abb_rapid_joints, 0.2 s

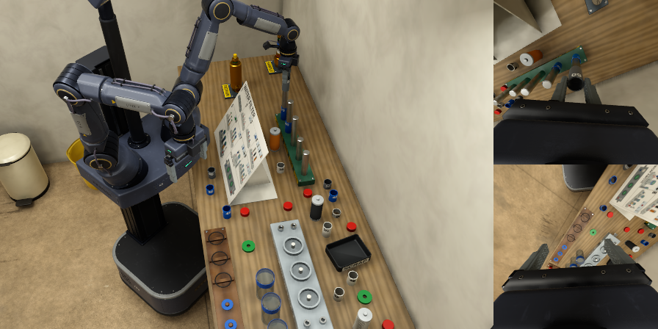R joints -45 18 -25 80 -11 91 21, 425 -132 434, 0 0 -100, 0 100 0, 110. L joints 38 10 -24 92 -6 61 -39, 245 586 252, 0 0 -100, -36 93 0, 31. Torso joints 573. Base. Camera 1163 -707 1416, -45 51 -73, 76 65 -2
T_ROB_R: MoveAbsJ [-45.0,17.7,-25.3,80.0,-11.3,91.1,20.7], vmax, fine, tool0;
T_ROB_R: g_MoveTo 110.0;
T_ROB_L: MoveAbsJ [38.3,9.6,-24.4,92.2,-5.9,61.3,-38.5], vmax, fine, tool0;
T_ROB_L: g_MoveTo 31.4;
Set_torso [573.1];
Set_base [0.0,0.0,0.0];

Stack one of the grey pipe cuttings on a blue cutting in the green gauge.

T_ROB_L: MoveAbsJ [39.8,12.9,-24.6,94.9,-4.2,55.3,-40.0], vmax, fine, tool0;
T_ROB_L: g_MoveTo 0.0;
